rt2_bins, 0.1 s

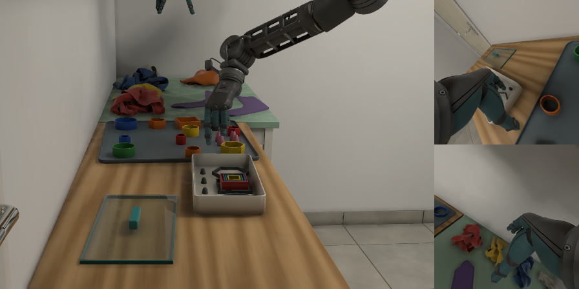R 432 -299 349, 1 1 -100, 100 0 1, 96, tips 15 -12 123, 21 106 124, 4 106 125, -13 107 122. L 357 442 82, -1 0 -100, -47 -88 0, 54, tips 15 0 125, 15 -94 126, 6 -44 74, -10 -41 66. Base. Camera 508 1805 447, -11 -96 -27, -99 11 2

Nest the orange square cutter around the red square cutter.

0 128 128 128 128 128 128 0 128 128 128 128 128 128 128 128 128 128 128 128 131 109 128 128 129 116 112 128 128 128 128 128 128 128 128 128 128 128 128 128 128 128
